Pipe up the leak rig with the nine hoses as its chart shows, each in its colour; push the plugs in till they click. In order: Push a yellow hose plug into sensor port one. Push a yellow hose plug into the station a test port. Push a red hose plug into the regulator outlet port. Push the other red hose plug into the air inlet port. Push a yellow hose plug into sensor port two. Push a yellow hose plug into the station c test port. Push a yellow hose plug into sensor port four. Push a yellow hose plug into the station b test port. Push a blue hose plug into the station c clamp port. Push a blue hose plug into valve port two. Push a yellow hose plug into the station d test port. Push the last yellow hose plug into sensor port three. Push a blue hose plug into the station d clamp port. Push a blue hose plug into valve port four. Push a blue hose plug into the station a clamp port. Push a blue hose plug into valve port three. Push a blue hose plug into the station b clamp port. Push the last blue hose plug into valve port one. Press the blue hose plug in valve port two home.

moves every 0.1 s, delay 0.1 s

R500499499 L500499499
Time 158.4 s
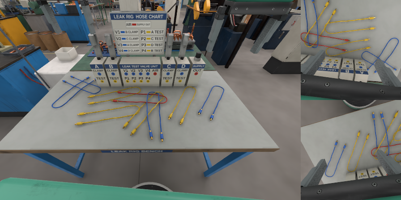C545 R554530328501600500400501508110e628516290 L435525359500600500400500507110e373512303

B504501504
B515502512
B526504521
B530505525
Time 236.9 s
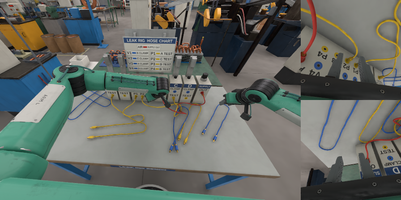C545 R602614355504586550400500508035e655575252 L492630377473588540418500443034e416561337

L437509476500475501500e459508489
L438510476500475501500e459508487
L438510476500475501500e459506485
L438510476499475501500
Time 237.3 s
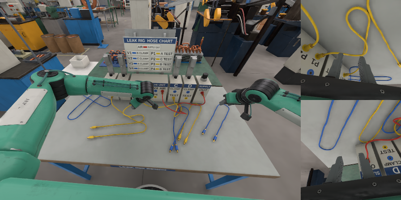C545 R602614355504586550400500508035e655575252 L467634368460587529443501418034e399564332

L438509476499475501500
L439508476500475501500
L440509475500476501500e458505474
L441510476500476501500e459502472
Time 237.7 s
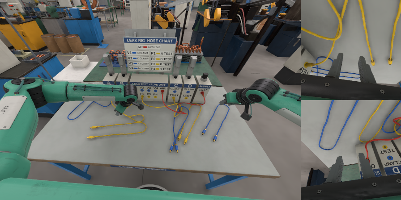C545 R602614355504586550400500508035e656575252 L442638359452587513475500403034e380567322

L444511477500478500500e464502472
L449513479499480500500
L459513484500485501500
L469513489500490501500
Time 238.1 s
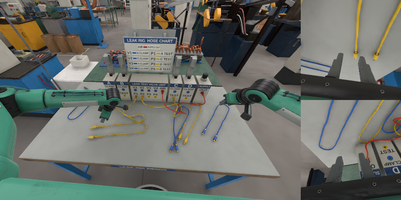C545 R602614355504586550400500508035e656575252 L418644350451587497507500400034e367568311

L481511493500495500500
L490508497500498500500
L497504499
hold
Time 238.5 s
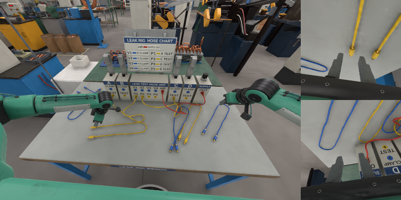C545 R602614355504586550400500508035e656575252 L413647348451587494512500401034e364569308

hold
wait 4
L501499499
hold
hold
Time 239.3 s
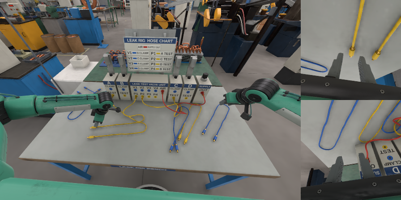C545 R602614355504586550400500508035e656575252 L413648348450587494511500401034e364570308

hold
L496504498500498500500
L493509497500497500500
L490515497500497500500
L489517497
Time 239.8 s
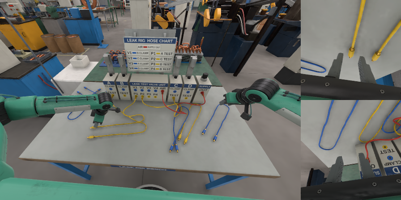C545 R602614355504586550400500508035e656575252 L411650347450587493514500401034e363571307

L490516497e499503498
L492513497
L495509499
L496506499
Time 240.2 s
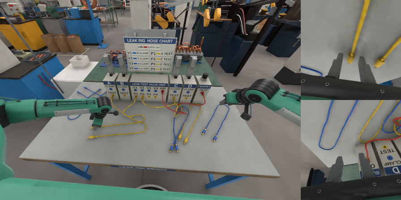C545 R602614355504586550400500508035e656575252 L408657347451587492515500401034e362573306

hold
hold
hold
L499501499500499500467
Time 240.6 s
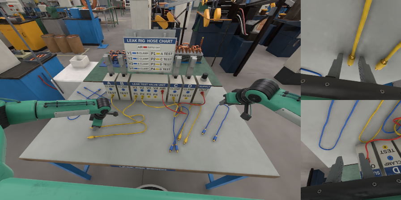C545 R602614355504586550400500508035e656575253 L407658347451587493515500401034e362573306

hold
hold
hold
L499498497
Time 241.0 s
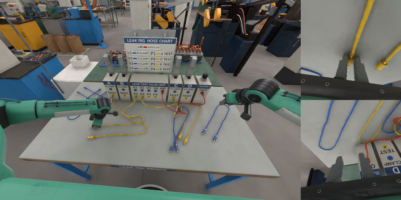C545 R602614355504586550400500508035e656575252 L407658347450587492516500401014e362573306

L499493498
L499484499
L500477500
L500476499
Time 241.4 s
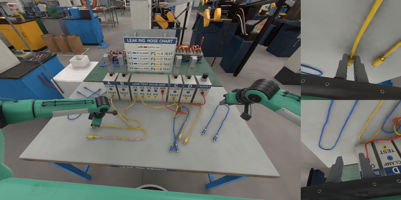C545 R602614355504586550400500508035e656575252 L407651347451587492516500401014e361571304

L500480499
L499487499
hold
hold
